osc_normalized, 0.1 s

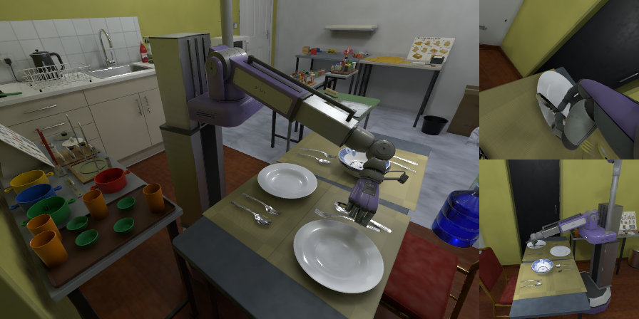R 636 -260 53, -14 -16 -98, 3 -99 16, 0, tips 18 38 104, 19 56 104, 7 34 79, -8 29 71, -17 31 64. Base. Camera 564 -867 609, -41 74 -53, 89 46 -3

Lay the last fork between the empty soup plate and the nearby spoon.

[0.046, 0.039, -0.034, -0.019, 0.011, -0.075, 1.00, 0.000, 0.000, 0.000, 0.000, 0.000, 0.000, 0.000, 0.000, 0.000, 0.000, 0.000, 0.000, 0.000, 0.000, 0.000, 0.000, 0.000, 0.000]
